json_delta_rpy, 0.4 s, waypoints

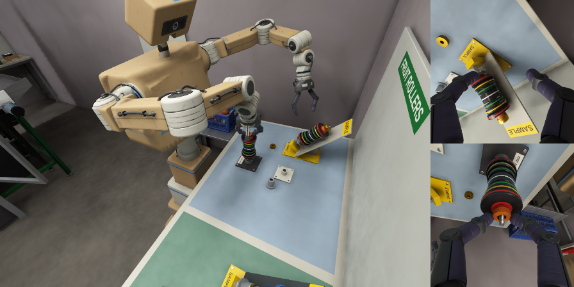R 328 58 184, -17 45 -88, -95 -32 3, 23, tips 0 -21 146, 0 19 146. L 499 341 164, 24 -24 -94, 71 71 0, 70, tips 0 43 146, 0 -43 147. Base. Camera 587 -558 704, -44 62 -65, 86 50 -11

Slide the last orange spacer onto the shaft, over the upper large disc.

{"right": {"position": {"x": 0.1, "y": 0.0, "z": -4.2}, "rotation": {"roll": 0.0, "pitch": 0.1, "yaw": 0.0}, "grip": 0.07, "thumb": {"thumb_x": 0.0, "thumb_y": 4.6, "thumb_z": -1.7}, "index": {"index_x": 0.0, "index_y": -7.8, "index_z": -3.1}}, "left": {"position": {"x": -0.1, "y": 0.1, "z": 0.0}, "rotation": {"roll": 0.1, "pitch": 0.0, "yaw": 0.0}, "grip": 0.56, "thumb": {"thumb_x": 0.0, "thumb_y": 0.4, "thumb_z": 0.0}, "index": {"index_x": 0.0, "index_y": -0.9, "index_z": 0.0}}}
